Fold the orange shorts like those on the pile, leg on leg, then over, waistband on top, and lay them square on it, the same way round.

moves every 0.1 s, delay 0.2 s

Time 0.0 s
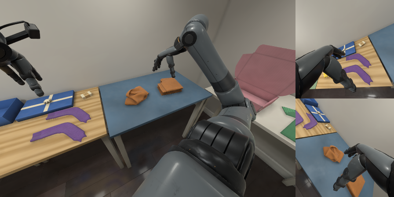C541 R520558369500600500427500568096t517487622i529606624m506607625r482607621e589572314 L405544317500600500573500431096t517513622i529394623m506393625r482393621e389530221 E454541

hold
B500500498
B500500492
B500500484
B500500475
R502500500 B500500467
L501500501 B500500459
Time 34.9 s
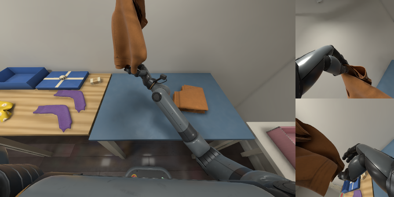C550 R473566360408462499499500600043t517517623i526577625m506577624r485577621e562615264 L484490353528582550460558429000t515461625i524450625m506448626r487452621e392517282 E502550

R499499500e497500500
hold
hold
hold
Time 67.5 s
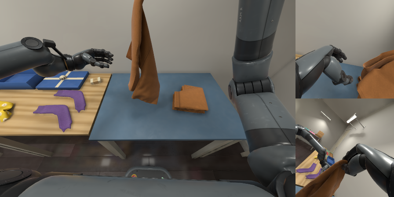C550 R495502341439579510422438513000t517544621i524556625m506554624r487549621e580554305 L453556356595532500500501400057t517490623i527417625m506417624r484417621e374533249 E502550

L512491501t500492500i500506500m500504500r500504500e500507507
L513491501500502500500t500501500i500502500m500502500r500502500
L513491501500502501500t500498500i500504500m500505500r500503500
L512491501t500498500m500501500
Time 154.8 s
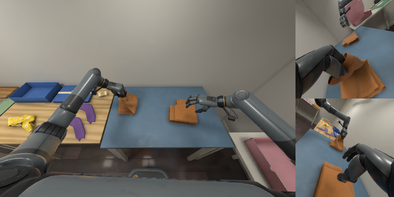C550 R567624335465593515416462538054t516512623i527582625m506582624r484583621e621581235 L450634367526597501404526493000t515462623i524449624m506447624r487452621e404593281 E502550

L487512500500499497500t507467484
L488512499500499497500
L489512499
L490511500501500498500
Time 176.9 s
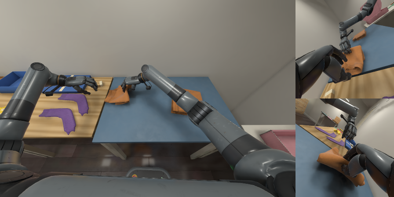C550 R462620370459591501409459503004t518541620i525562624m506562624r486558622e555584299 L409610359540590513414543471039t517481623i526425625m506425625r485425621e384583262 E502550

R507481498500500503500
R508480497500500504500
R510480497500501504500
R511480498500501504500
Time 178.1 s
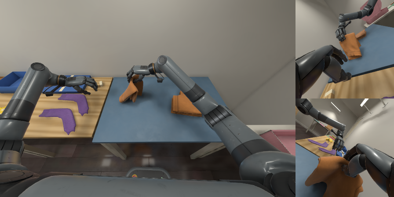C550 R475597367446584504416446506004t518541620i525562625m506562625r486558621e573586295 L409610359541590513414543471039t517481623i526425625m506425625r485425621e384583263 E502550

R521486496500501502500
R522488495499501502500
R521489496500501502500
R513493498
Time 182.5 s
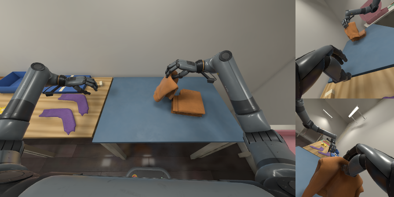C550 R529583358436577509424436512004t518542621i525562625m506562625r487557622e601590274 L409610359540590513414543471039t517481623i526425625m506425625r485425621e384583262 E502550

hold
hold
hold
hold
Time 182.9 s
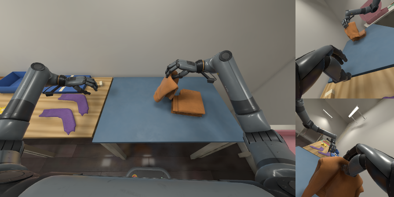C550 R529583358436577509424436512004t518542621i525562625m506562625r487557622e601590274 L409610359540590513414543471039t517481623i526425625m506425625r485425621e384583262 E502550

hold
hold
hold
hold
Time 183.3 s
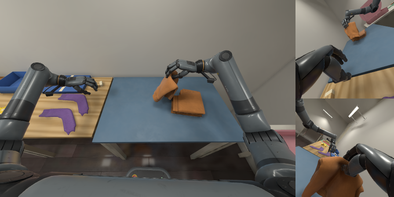C550 R529583358436577509424436512004t518542621i525562625m506562625r487557622e601590274 L409610359540590513414543471039t517481623i526425625m506425625r485425621e384583262 E502550

hold
hold
hold
hold
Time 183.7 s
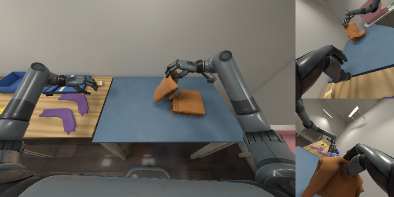C550 R529583358436577509424436512004t518542621i525562625m506562625r487557622e601590274 L409610359540590513414543471039t517481623i526425625m506425625r485425621e384583262 E502550

hold
hold
hold
hold
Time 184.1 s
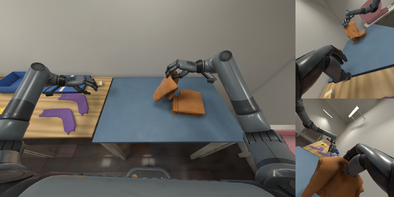C550 R529583358436577509424436512004t518542621i525562625m506562625r487557622e601590274 L409610359540590513414543471039t517481623i526425625m506425625r485425621e384583262 E502550

hold
hold
hold
R500499499500501500500
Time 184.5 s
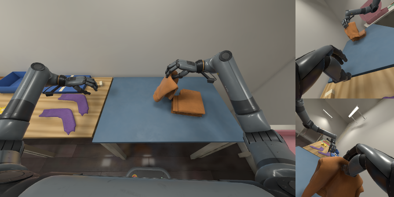C550 R529583358436577509424436512004t518542621i525562625m506562625r487557622e601590274 L409610359540590513414543471039t517481623i526425625m506425625r485425621e384583262 E502550

R501499499500501498500
R503498500499500495500
R503497500499500493500
R504497500499500492500
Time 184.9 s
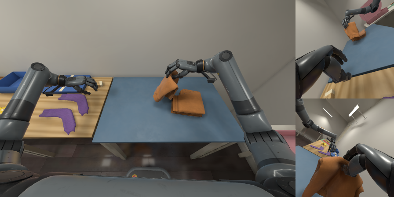C550 R529582358439579509422438513004t518542621i525562625m506562625r487557622e601588274 L409610359540590513414543471039t517481623i526425625m506425625r485425621e384583263 E502550

R503498498499500491500
R504497499499500491500
R504496499498500491500
R504496499498500490500
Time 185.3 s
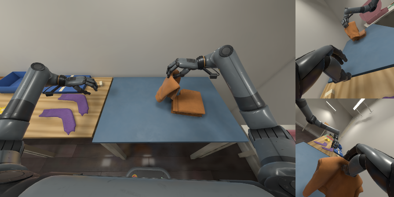C550 R531582358450586508415449514004t518541621i525562625m506561625r487557622e604584276 L409610359540590513414543471039t517481623i526425625m506425625r485425621e384583263 E502550

R504496499498500489500
R504497499498500489500
R505497499499501489500r500497499
R504497499499500488500t504526487
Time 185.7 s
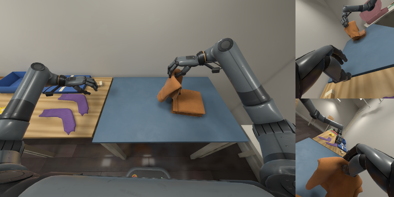C550 R534581358466594505407466515004t517541621i525561625m506561625r487557622e605578279 L409610359540590513414543471039t517481623i526425625m506425625r485425621e384583262 E502550

R504496499498500488500m500488495
R504496499498500489500
R504497499498500489500r500497499
R504497499498500489500e501485506
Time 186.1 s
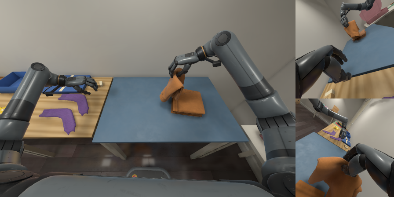C550 R536580357481598503403480516004t517541621i525561625m506561625r487557622e605572282 L409610359540590513414543471039t517481623i526425625m506425625r485425621e384583262 E502550

R503497499499500490500
R503497499499500491500t504527486i498479491r500497499
R503497499499500491500
R503498499499501492500
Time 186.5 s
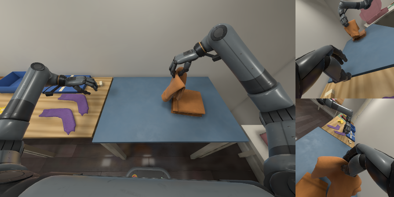C550 R538579357497600500401497516004t517540622i525561625m506560625r487557622e605566285 L409610359540590513414543471039t517481623i526425625m506425625r485425621e384583263 E502550

R503498499499501493500
R503498499499500493500t504528486
Rr500497499
R500499500
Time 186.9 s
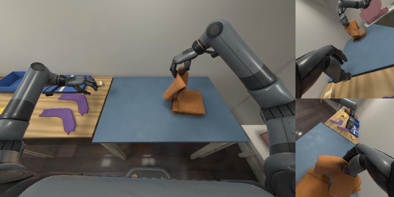C550 R539578357507600499402507517004t517540622i525560625m506560625r487556622e604563287 L409610359540590514414543471039t517481623i526425625m506425625r485425621e384583263 E502550

Ri498479491
hold
hold
hold
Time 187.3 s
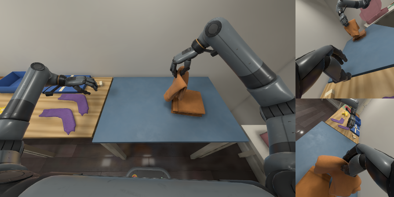C550 R539578357508600499402508517004t517540622i525560625m506560625r487556622e604563288 L409610359540590513414543471039t517481623i526425625m506425625r485425621e384583262 E502550

hold
Rm500488495
hold
hold
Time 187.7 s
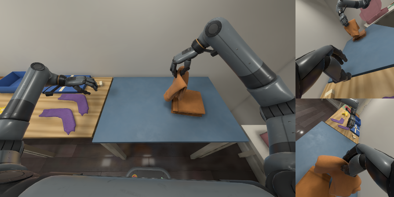C550 R539578357508600499402508517004t517540622i525560625m506560625r487556622e604563288 L409610359540590513414543471039t517481623i526425625m506425625r485425621e384583262 E502550

Rr500497499
hold
hold
hold
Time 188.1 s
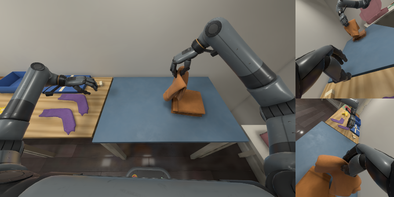C550 R539578357508600499402508517004t517540622i525560625m506560625r487556622e604563288 L409610359540590513414543471039t517481623i526425625m506425625r485425621e384583262 E502550

hold
hold
hold
hold
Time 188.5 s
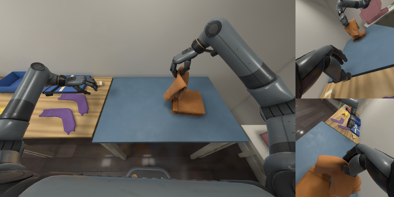C550 R539578357508600499402508517004t517540622i525560625m506560625r487556622e604563288 L409610359540590513414543471039t517481623i526425625m506425625r485425621e384583262 E502550

hold
hold
hold
hold
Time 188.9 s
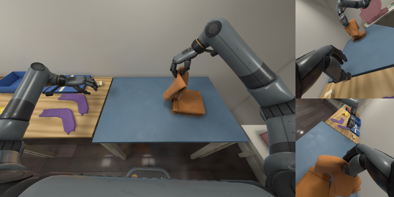C550 R539578357508600499402508517004t517540622i525560625m506560625r487556622e604563288 L409610359540590513414543471039t517481623i526425625m506425625r485425621e384583262 E502550

hold
hold
hold
hold
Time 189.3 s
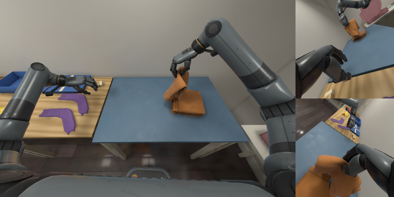C550 R539578357508600499402508517004t517540622i525560625m506560625r487556622e604563288 L409610359540590513414543471039t517481623i526425625m506425625r485425621e384583262 E502550

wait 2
R495501501500500501500
R489503501500500502500
R487504501500500503500r500497499
R487504502500499503500
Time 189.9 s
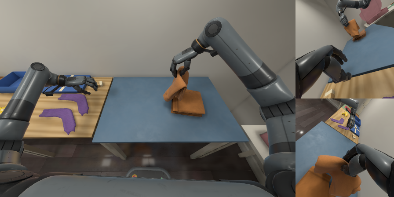C550 R537579357506600499402507517004t517540622i525560625m506560625r487556622e603563288 L409610359540590514414543471039t517481623i526425625m506425625r485425621e384583263 E502550

R487505502501499503500
R487506501501500503500
R488507500501500504500
R489508501501500504500
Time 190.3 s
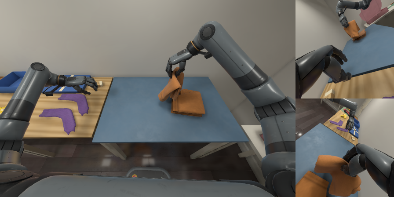C550 R532581358503600500401503516004t517540622i525560625m506560625r487556622e601566289 L409610359540590513414543471039t517481623i526425625m506425625r485425621e384583262 E502550

R491509501501500504500
R492510501500500504500
R494510501500500504500
R496511500501500505500
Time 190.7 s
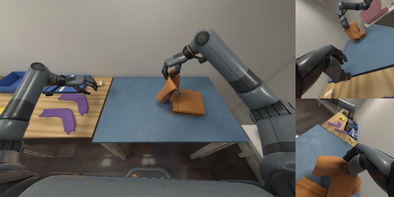C550 R527585358497600500401497516004t517540622i525560625m506560625r487556622e600569289 L409610359540590513414543471039t517481623i526425625m506425625r485425621e384583262 E502550

R499513499501500505500
R501516499501500505500
R501517499501500506500
R501517499501500506500
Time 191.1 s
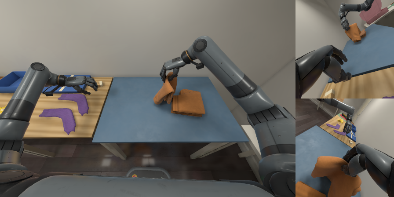C550 R526590358490599501402490516004t517540622i525560625m506560625r487556622e601574286 L409610359540590513414543471039t517481623i526425625m506425625r485425621e384583263 E502550

R503514499501500505500
R506511498501500505500
R511508497501500505500
R516507497501499505500
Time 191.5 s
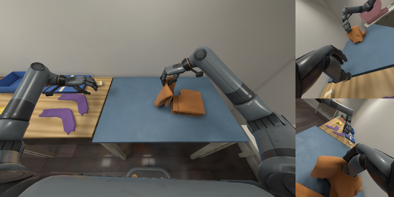C550 R526597358481598503403481516004t517540622i525560625m506560625r487556622e602579282 L409610359540590513414543471039t517481623i526425625m506425625r485425621e384583262 E502550

R520507497501499504500
R523507497501500505500
R522507497501500505500
R521508497500500505500
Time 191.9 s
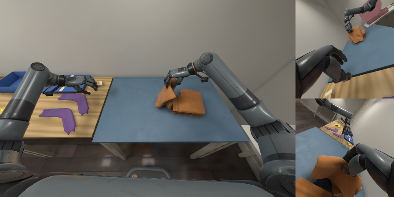C550 R535600357473596504405473515004t517540622i525560625m506560625r487556622e606582276 L409610359540590513414543471039t517481623i526425625m506425625r485425621e384583262 E502550

R519508497500500505500
R518509498501500504500i498478491e506502489
R517509498501500504500
R516509497500500505500
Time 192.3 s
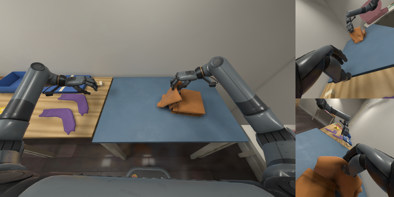C550 R542604356467594505407467515003t517540622i525561625m506560625r487556622e608584270 L409610359540590513414543471039t517481623i526425625m506425625r485425621e384583262 E502550

R516510497500500505500r500496499
R516510497500500504500
R516509497500500504500
R516509497501500504500
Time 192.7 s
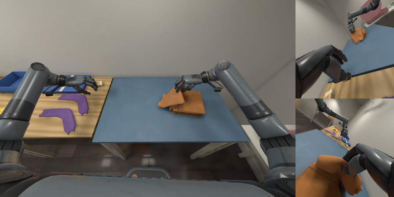C550 R549608355461592506409460515003t517540622i525561625m506560625r487556622e609586266 L409610359540590514414543471039t517481623i526425625m506425625r485425621e384583263 E502550

R516509497501500504500
R516508497500500504500
R516507498500500503500
R516507498501500503500
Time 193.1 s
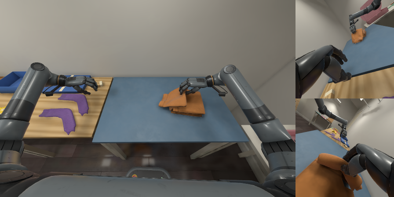C550 R557612354455589507412454515003t517540622i525561625m506560625r487556623e609588263 L409610359540590514414543471039t517481623i526425625m506425625r485425621e384583263 E502550

R515507497501500503500
R515506497500500503500
R514506497500500503500
R514506498500500503500
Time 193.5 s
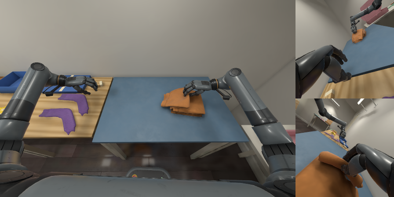C550 R562614353451587508414450514004t517540622i525561625m506560625r487556623e609589262 L409610359540590513414543471039t517481623i526425625m506425625r485425621e384583262 E502550

R514505498500500502500
R513504498501499502500
R513503497
R512503498500500501500
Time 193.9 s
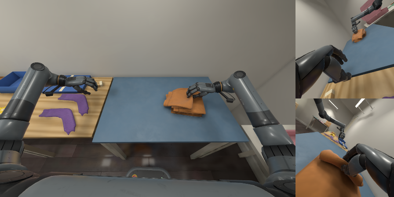C550 R568617352448585508416447514004t517540622i525561625m506560625r487556623e609589261 L409610359540590513414543471039t517481623i526425625m506425625r485425621e384583262 E502550

R512503498500500501500
R511503498500500501500
R510502498500500501500
R510502498500500501500
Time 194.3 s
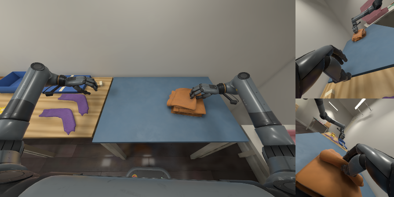C550 R574618351446584508417445513004t518540622i525561625m506560625r487556623e609589261 L409610359540590514414543471039t517481623i526425625m506425625r485425621e384583263 E502550

R506501499
hold
hold
hold
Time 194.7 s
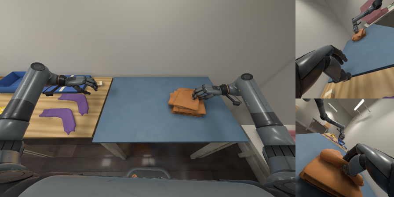C550 R576619351445583508418444513004t518540622i525561625m506560625r487556623e609589261 L409610359540590514414543471039t517481623i526425625m506425625r485425621e384583263 E502550

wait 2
R501499498500499500500
R502499496500497500500
R503499495500496501500
R504499495500495501500
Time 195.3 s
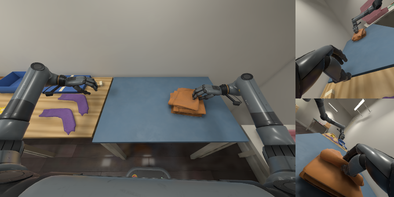C550 R576619350445583508418445512004t518540622i525561625m506560625r487556623e610589261 L409610359540590513414543471039t517481623i526425625m506425625r485425621e384583262 E502550

R504499496500495500500
R504499495500494500500
R505500495500494500500
R505500496500495500500
